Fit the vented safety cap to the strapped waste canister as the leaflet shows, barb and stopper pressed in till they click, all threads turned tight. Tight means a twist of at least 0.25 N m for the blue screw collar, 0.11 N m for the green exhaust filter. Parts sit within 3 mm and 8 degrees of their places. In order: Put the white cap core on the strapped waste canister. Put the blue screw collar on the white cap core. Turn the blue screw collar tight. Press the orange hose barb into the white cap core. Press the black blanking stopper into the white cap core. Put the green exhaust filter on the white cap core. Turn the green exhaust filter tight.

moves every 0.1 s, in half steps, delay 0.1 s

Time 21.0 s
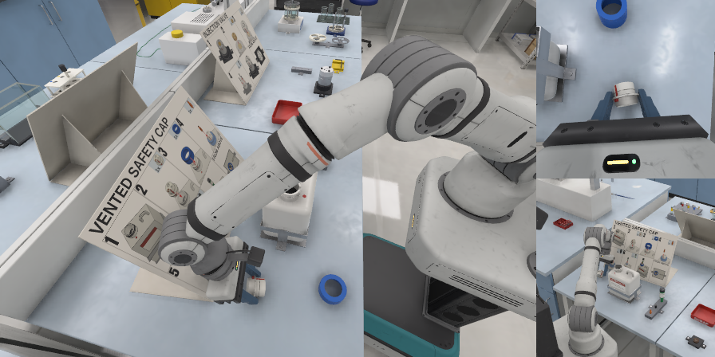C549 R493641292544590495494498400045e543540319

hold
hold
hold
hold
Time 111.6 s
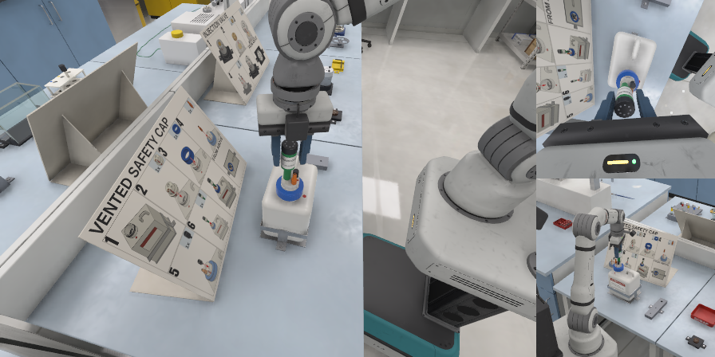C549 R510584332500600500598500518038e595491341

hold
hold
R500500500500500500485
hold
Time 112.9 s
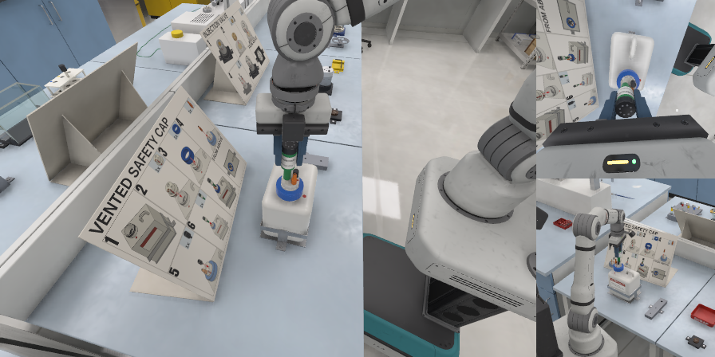C549 R510584332500600500600500490028e595491341

R503498500501610502500
R504498502500610500500
R504498502500610500500
R504498502502612499500
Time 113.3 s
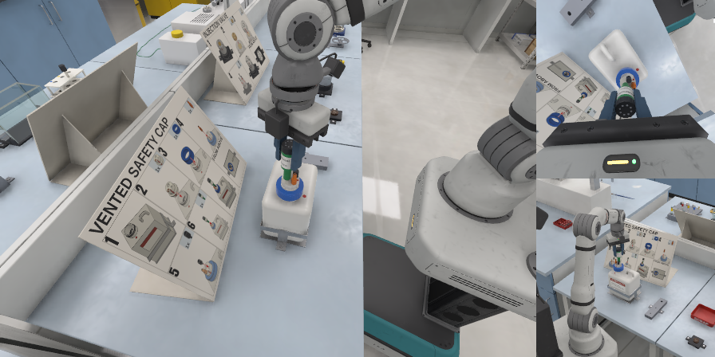C549 R510584332500600499556499417028e595491342

R504498502502612499500
R504498502502610499500
R504498499503610500500
R504498499503610500500
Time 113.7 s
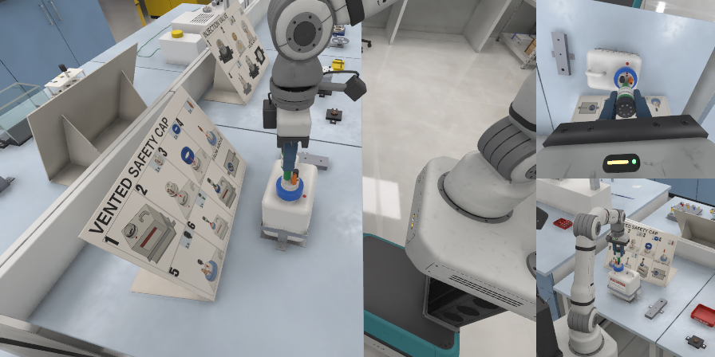C549 R510584332500600499491499400028e595491342

R504498499502610499500
R504498499502610499500
R504498499502612499500
R504498499502612499500
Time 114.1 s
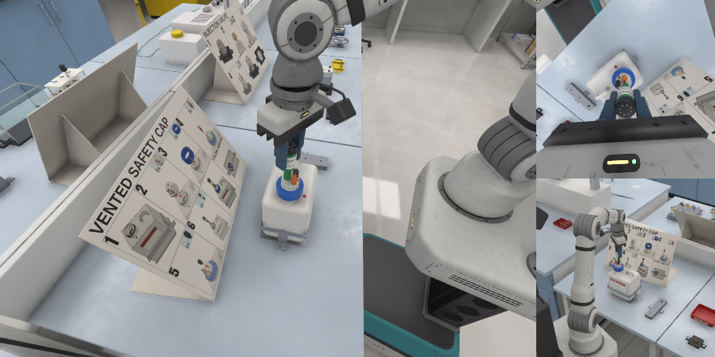C549 R510584333499600499423499436028e595491342

R504498499502610499500
R503498498502610499500
R503498498502610499500
R503498498502610499500
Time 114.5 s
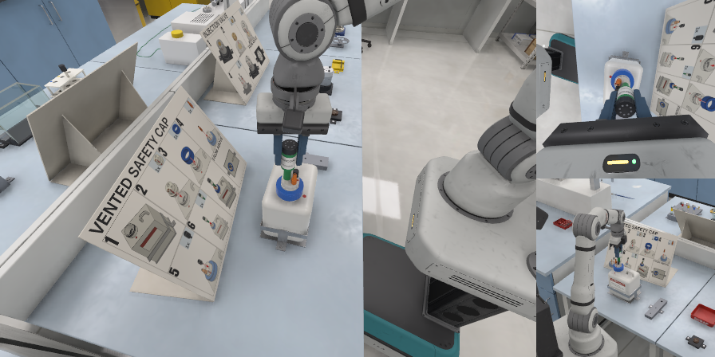C549 R510584333499600500400499509028e595491341

R503498498500610500500
R502498499500610500500
R502498499500612500500
R502498499500588500500
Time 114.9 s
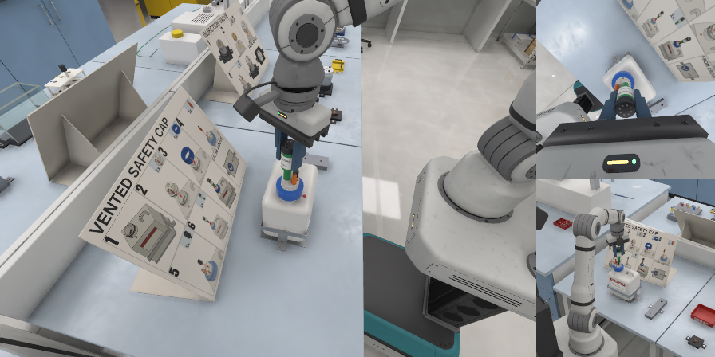C549 R510584333500600500436500577028e595491341

R502498499500544500500
R502498499500512500500
hold
hold
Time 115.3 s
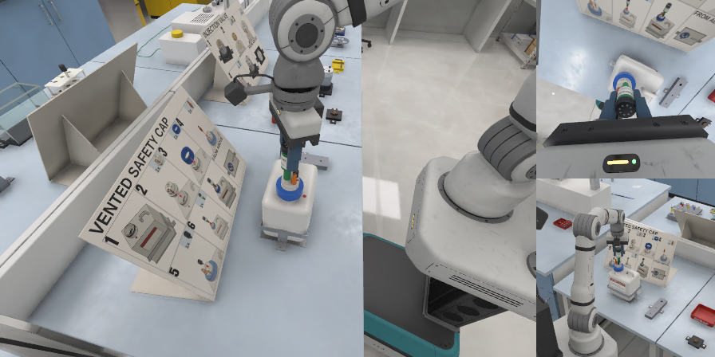C549 R510584333500600500471500596028e595491341

R502498499500500500510
hold
hold
hold
hold
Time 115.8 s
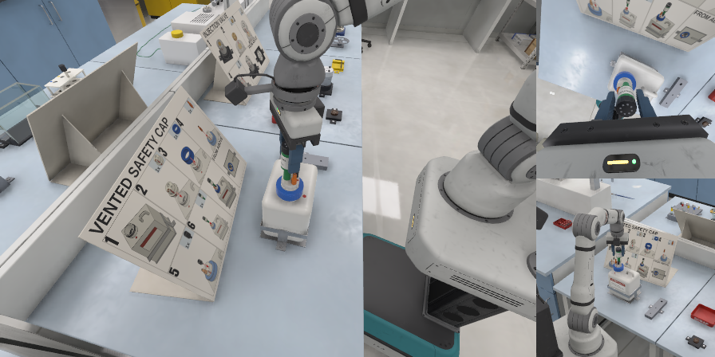C549 R510584332500600500471500596038e595491341

hold
R500500500500476500500
R500500500500434500500
R500500500499404498500
R500500500499392498500
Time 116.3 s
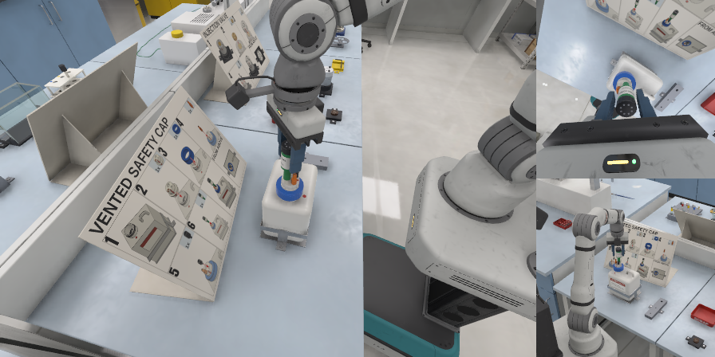C549 R510584332500600500452500588038e595491341

R498500501500390500500
R500500500500390500500
R500500500500392500500
R500500500500392500500
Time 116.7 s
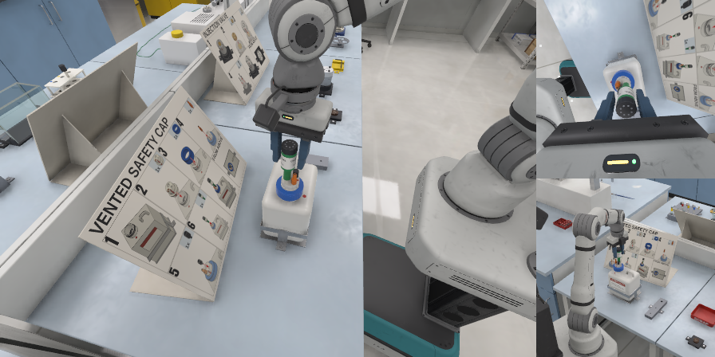C549 R510584332500600501404500529038e595491341

R500498500499390498500
R500498500499390498500
R500500500498392501500
R500500500498392501500
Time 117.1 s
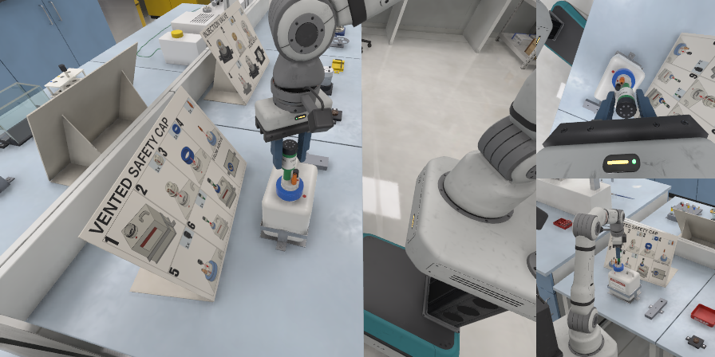C549 R510584332500600500412500453038e595491341

R501500502500390500500
R500500500502390499500
R500500500500390500500
R502498499499392498500
